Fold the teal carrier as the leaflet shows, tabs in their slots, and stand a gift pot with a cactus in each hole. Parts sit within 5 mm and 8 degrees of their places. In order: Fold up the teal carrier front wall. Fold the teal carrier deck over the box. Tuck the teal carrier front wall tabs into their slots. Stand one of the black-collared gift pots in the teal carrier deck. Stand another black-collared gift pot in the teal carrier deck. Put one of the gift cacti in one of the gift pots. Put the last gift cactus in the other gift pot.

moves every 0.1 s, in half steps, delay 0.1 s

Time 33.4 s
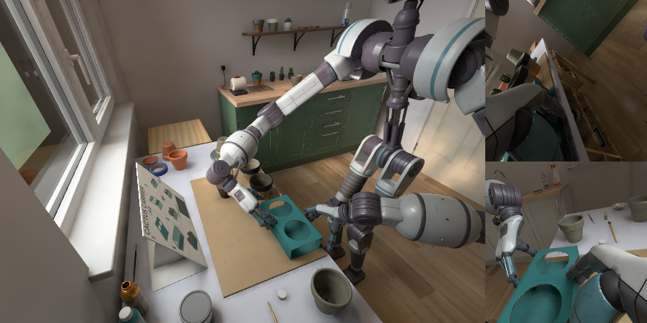C533 R518670416566572522526506404119t521486652i530626654m505630655e532609520 L565682396468594488538502408119t521514652i530371654m506370655e696619344

Ri498488503 L500498500m496499499
Ri498490502 L504496501
L506496503
R504506504503498500500m503500500 L506494503
Ri497492502 L506494503
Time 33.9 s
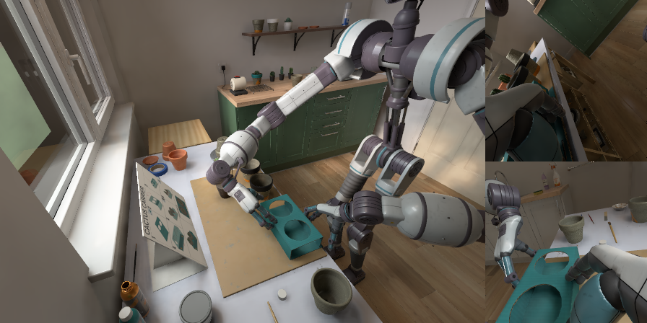C533 R518670416566572521526505403119t521486652i531621656m506630655e532609520 L566681396468594488539501408119t521514652i530371654m505370654e697618344

Ri497492502 L504494501
Ri497493501m503500500 L504496501m499499501
L504496501
Ri497495501
Ri496495501 Lm499500500
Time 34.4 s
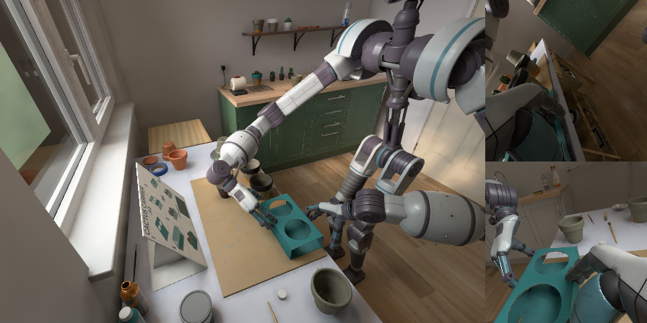C533 R518669416566572521525505403118t521486652i530621656m506630655e532609520 L568680397468594488539501408119t521514652i530371654m505369655e698617343

hold
Ri496496500m503500500
Ri496497500 Lm499500500
Ri496497500 L500502500
Ri496497500m503500500 L500506500
L497508500
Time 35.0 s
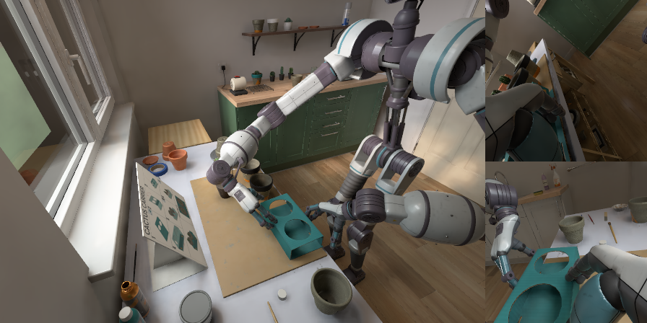C533 R518669416566572521526505403119t521486652i530621656m506630654e532609520 L568680397468594488539501408119t521514652i530371654m505369655e698617343

Ri496496501 L497506500
Ri496495501 L496504499m499500499
L496504499
Ri496496500 L494504497
Ri496497500 L494502497m499500500
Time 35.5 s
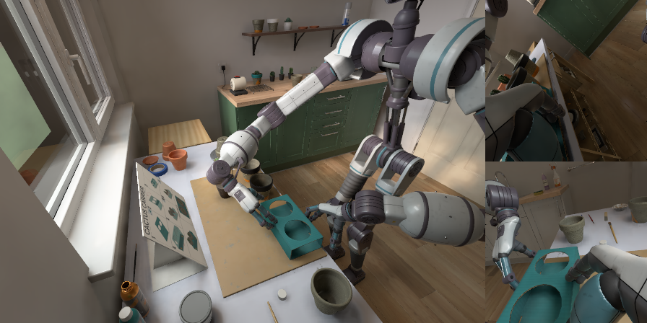C533 R518670416566572521526505404119t521486652i530621656m506630654e532609520 L568682397468594488539501408119t521514652i530371654m506370654e698618344

L493502496
L491502495
Ri495496501m503500501 L491502495m498500501
Ri495495501 L491500498
L491498498
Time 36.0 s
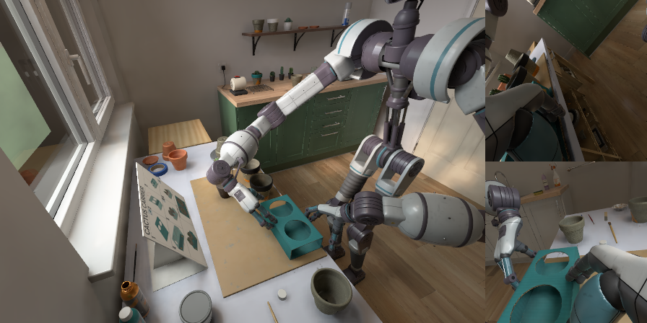C533 R518669416566572521526505403119t521486652i530621656m506631654e532609520 L567683396468594488539501408119t521514652i530371654m507369654e697618344

L490498496m496500501
Ri496496500
L493500496m495500500
Ri497497500 Lm494500500
Ri497495501
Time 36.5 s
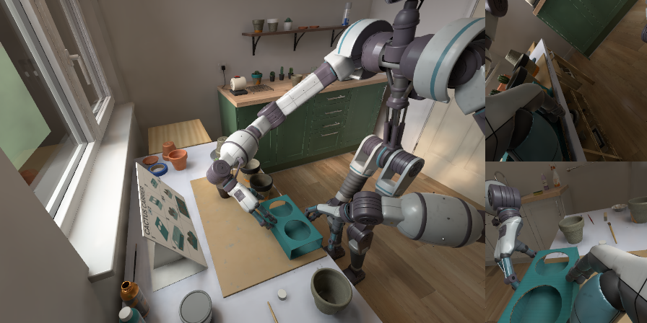C533 R518669416566572521525505403119t521486652i529621655m505630655e532609520 L566682396468594488538501407119t521514652i530371654m508370655e696618343

Rm504500500 Lm493500500
R503508503 L493502496
Ri497496501 L491504498m493500500
L491506498m493500500
L494506497m493500500
Ri498497500m504500500 L499504499
Ri498498500 L503502500m493499500
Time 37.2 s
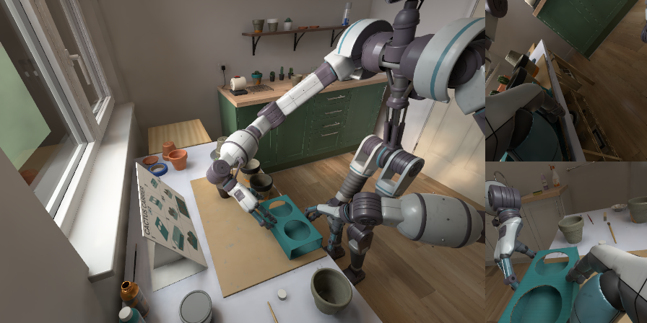C533 R518669416566572521525505403119t521486652i529621656m506631655e532609520 L566683397468594489537502407119t521514652i530371654m506370654e697618343

R500508503i498499500 L509498502
R497508500m503499500 L514492505
R496506499 L519470509
R496506499 L522448509501498499500m503500500e517480491
L510424504504498493500m506500500e496478480
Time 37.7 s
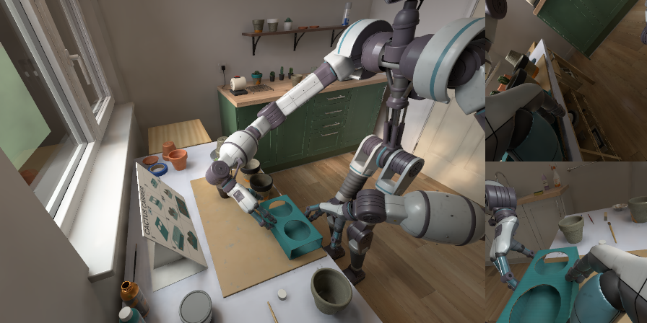C533 R517670416566572522526505404119t521486652i531621656m508631654e532609519 L570680398468594488539501408119t521514652i530371654m500369654e699616343

R497506500i496500499m500499500 L491418498505500486500e467484473
Rm500499500 L465444488505500486500
L451478480504500490500
Rm499499500 L462508485503500494500
Ri496499500 L483520492
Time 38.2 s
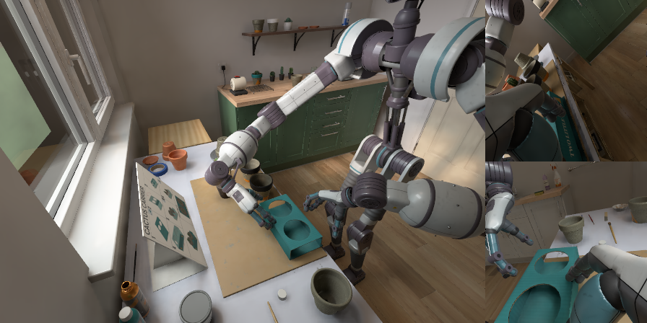C533 R516670416566572522527505404119t521486652i530622655m508630654e532608518 L565665396477597491540501408119t521514652i530371654m505369654e690615339

Ri496498501 L497524497
Ri496497501m499500500 L499518499
Ri496496501 L499516499m500501500
Ri496497500 L499518499
L499518499m500501501
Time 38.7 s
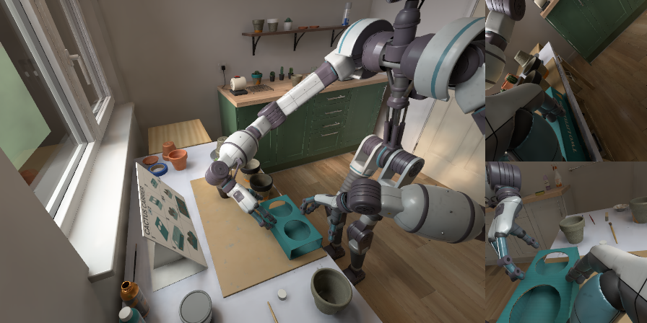C533 R517669416566572522527505404118t521486652i529621656m506630654e532609518 L564669396476597492539502408119t521514652i530371654m506369654e690616340

Ri496499500
Lm500501502
Ri497499500
R494502500 L497506497
R490476499i497500499 L497480497494498495500
